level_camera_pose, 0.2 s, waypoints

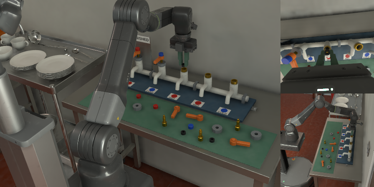R 128 761 1381, -1 100 0, 83 1 -56, 17. Base. Camera 894, -5 55 83, 100 9 0
R532690595499600500583501444017 B500500500

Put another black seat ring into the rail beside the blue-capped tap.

R532693595499600500583501444007
